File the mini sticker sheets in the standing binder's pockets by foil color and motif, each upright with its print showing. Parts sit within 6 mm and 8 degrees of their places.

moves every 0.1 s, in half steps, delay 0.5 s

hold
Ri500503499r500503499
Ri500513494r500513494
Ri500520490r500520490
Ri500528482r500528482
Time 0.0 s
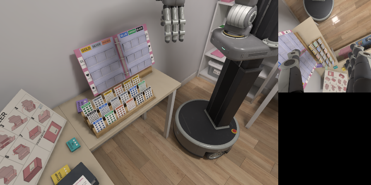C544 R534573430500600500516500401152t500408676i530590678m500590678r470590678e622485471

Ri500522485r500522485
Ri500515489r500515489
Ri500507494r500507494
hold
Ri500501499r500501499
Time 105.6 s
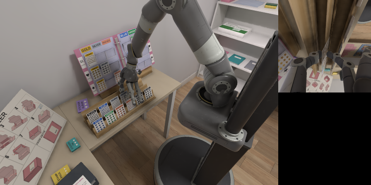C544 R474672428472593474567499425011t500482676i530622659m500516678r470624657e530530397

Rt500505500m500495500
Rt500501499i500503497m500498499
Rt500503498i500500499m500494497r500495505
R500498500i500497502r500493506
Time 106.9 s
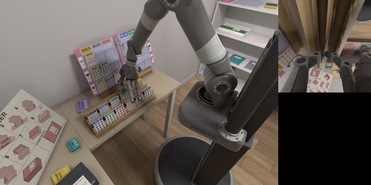C544 R473666428472593475567500425000t500489675i530614665m500510678r470615665e534527395

R438474579504496505500
R436496582505496503500r500497502
R439512577505496503500
R453530557
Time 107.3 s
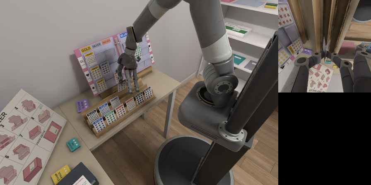C544 R472647431469593478567505426000t500490676i530606672m500510678r470610668e545521391

R471540536
R483534517
R492518509
R499508502
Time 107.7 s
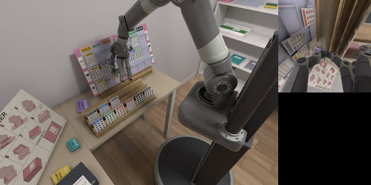C544 R459640447467593481569509428000t500490676i530612667m500509678r470608670e537526396

hold
hold
hold
R496506502
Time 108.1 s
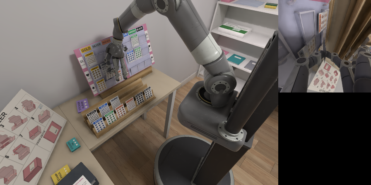C544 R451647457467592481570510429000t500490676i530612667m500509678r470607670e527534402

R495510504501500503500
R497514505
R499512504
R498512503
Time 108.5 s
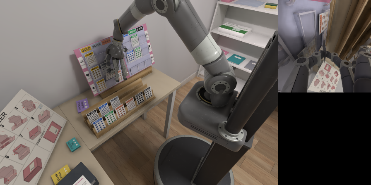C544 R451648457466592481570511429000t500490676i530612667m500509678r470607670e527534403

R498514503502500501500
R500516500509500508500
R504514498517500517500
R501510498524500521500
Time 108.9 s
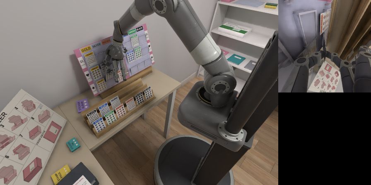C544 R450650457465592481570512429000t500490676i530612667m500509678r470607670e526535403

R498504503526500523500
R497504505522500520500
R498504506517500517500
R501504503514500512500
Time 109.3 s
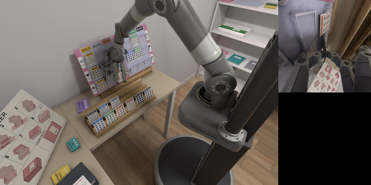C544 R450653457462591485569517430000t500490676i530612667m500510678r470607671e527534403

R499502502508500506500
R499502502503502502500
R500502500
hold
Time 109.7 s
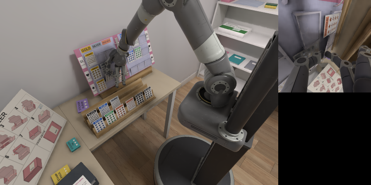C544 R449654458448585501564540435000t500489676i530613667m500510678r470607671e533529402

hold
Rt500503499m500495498
R500500500t500501499i500501500m500498499
Rt500499500m500501500
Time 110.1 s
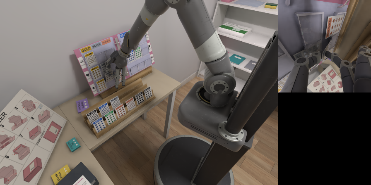C544 R449655459443582507562548438000t500488676i530613667m500510678r470607671e536528403

Rt500498500m500502500
Rt500497500i500500501m500504500
Rt500496500i500500501m500504500
Rt500494500i500505496m500505500r500509494
Rt500496500i500508494m500503500r500513491
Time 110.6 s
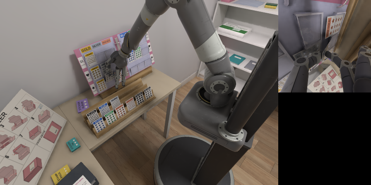C544 R449655459443582507561548438000t500488677i530612667m500510678r470607671e536528403

Rt500498499i500510492r500513490
Ri500508494r500510492
Ri500505496
R501498498
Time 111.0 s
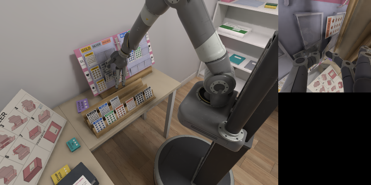C544 R449655459443582507561548438007t500484677i530612667m500514678r470607670e536528403

Rr500504496
R501498498i500501499r500502498
R501496498r500502498
R503482499r500504497
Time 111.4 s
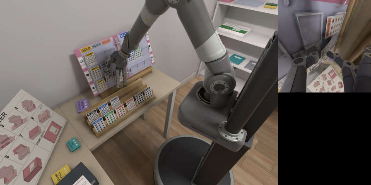C544 R449655459443582507561548438012t500482676i530623659m500517678r470619662e536528403

R505466496498500499500
R519458476490502493500r500502498
R533462455481504485500
R537478433476504479500
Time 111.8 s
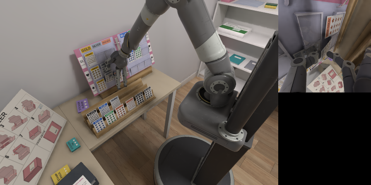C544 R450654458443582507561548438012t500481676i530624657m500517678r470622659e536528402

R529498416474504477500
R514518405474502477500
R503530400474500477500
R499542402476500479500
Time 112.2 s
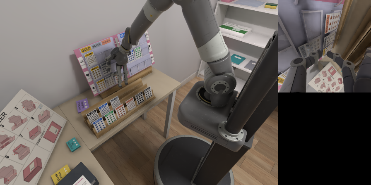C544 R453647455446584504562543435012t500481676i530625657m500517678r470625657e540525399

R498552411479500481500
R500556437486498485500
R501554467491498492500
R501540488495500497500
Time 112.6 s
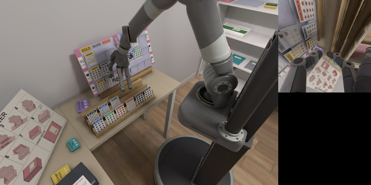C544 R458648436460591488566520427012t500481676i530625657m500517678r470625657e542522392

R501522498
R502508501
hold
R500500500
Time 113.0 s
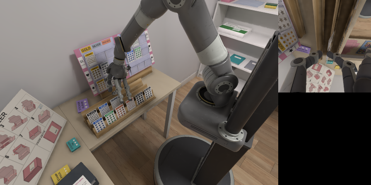C544 R458659419471593476567502426012t500481676i530625657m500517678r470625657e534527389

hold
hold
hold
R506516495
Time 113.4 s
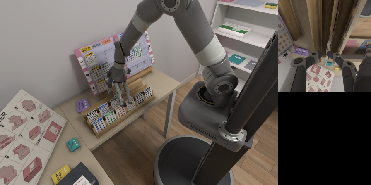C544 R458664418472593475567500426012t500481676i530625657m500517678r470625657e530529390

R510532490
R511538488
R510532490
R509520494
hold
R500500500498500499500
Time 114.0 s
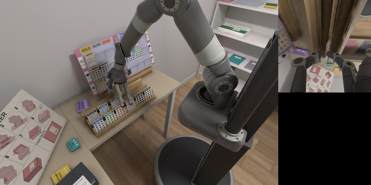C544 R459666417472593475567500426012t500481676i530625657m500517678r470625657e529530390

Rt500504500m500495500
Rt500505500m500494500
hold
Rt500505500m500494500
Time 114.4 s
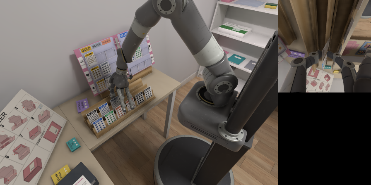C544 R460672416472593475567500426012t500481676i530625657m500517678r470625657e527532391

R500496500t500505500m500495500
R499484502t500505500
R499470502t500501499i500499500m500496498r500499501
R499458502502500501500t500502498i500496504m500492496r500494505
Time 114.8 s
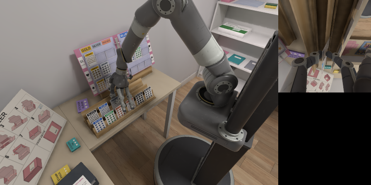C544 R460672416472593474567499426005t500484676i530625657m500512678r470625657e527532391

R498450503t500502498i500493506r500493506
R499430502503500502500t500505498i500492506m500492497r500493506
R498412503504500505500i500492506m500493498r500492506
R498406511504500505500i500492506m500494498r500492506
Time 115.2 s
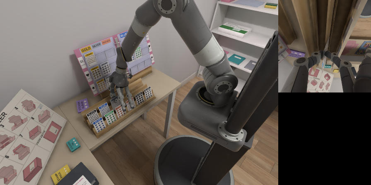C544 R460670416472593474567500426000t500488676i530624657m500510679r470625657e527531391

R492408526503500502500i500492505
R484414545503498502500i500493505r500494504
R480422557
R479428566502498501500t500504499i500497502
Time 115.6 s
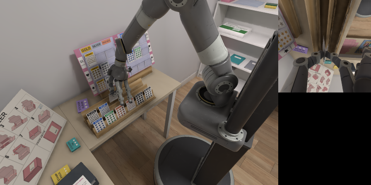C544 R460656416471593476567502426000t500488675i530617664m500507678r470618663e535526388

R477430569502498501500r500497501
R475432568503498502500
R477432569i500499500r500498501
R477430569502498501500
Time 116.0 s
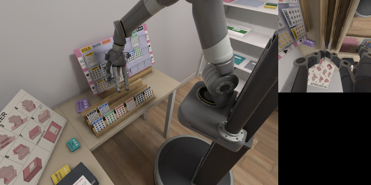C544 R457636423468592479567506426000t500488675i530608669m500508678r470610668e546520387

R477432569502498501500
R475432568502498504500
R475434568
R472448573503500502500
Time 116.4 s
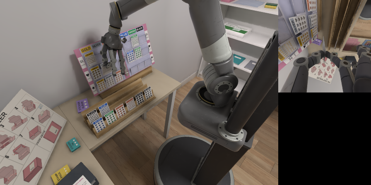C544 R453621438468592480568508427000t500488676i530606671m500508678r470606670e544521390

R467472572503498502500
R471504553
R478530531
R487530515
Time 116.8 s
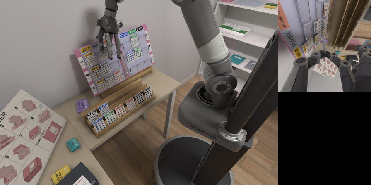C544 R448605454467592481569510428000t500488676i530605671m500508678r470606671e539524396

R491518506
hold
hold
hold
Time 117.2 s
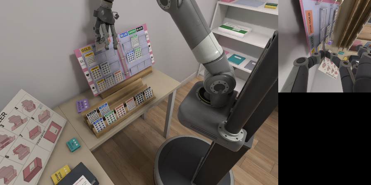C544 R442601467467593482570511429000t500488676i530605671m500508678r470606671e531532405

R499506502
R498512503
R498514503
R499512502
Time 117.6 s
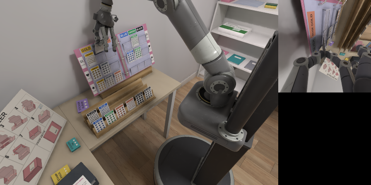C544 R440605468466592482570512429000t500488676i530605671m500508678r470606671e528534407

R499512502
R499514502502500501500
R501512498510500510500
R506508495521500519500
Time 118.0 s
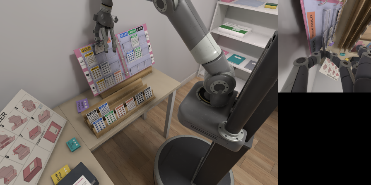C544 R440606469466592482570512429000t500488676i530605671m500508678r470606671e528534407

R505504496525502524500
R498504503526502525500
R495506507524500521500
R497506505520500516500
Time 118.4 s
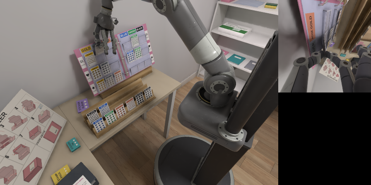C544 R440609469465592483570514429000t500488676i530605671m500508678r470606671e528535407

R498504503512500511500
R499502502508500506500
hold
hold
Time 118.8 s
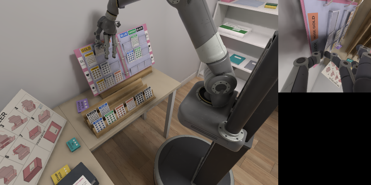C544 R439611470449586500565538434000t500487676i530605671m500508678r470606671e537527399

hold
hold
hold
Rt500503499m500497499
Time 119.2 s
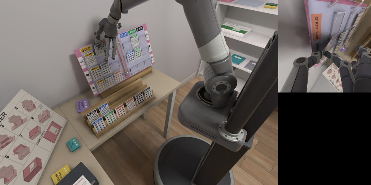C544 R439611470443582507562548438000t500487677i530605671m500508678r470606671e541524397

R500500500t500499500m500499500
Rt500498500m500501500
Rt500497500m500503500
Rt500497500m500504500
Rt500494499i500506497m500508499r500505497
Rt500497499i500512492m500506499r500512492
Ri500514491m500504500r500514490
Ri500512491r500513491
Rt500501500i500508493r500508493
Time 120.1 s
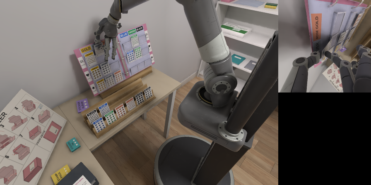C544 R439611470443582507562548438002t500484677i530605671m500510679r470606671e541523396

Ri500504496r500505496
R503498499i500505496
Ri500503497r500502498
R501500498i500505496
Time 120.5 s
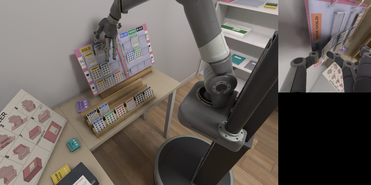C544 R439611470443582507562548438013t500480676i530615665m500516678r470615665e542523396

R501492498
R501474498
R511460488495502497500t500501499
R529460469485504490500
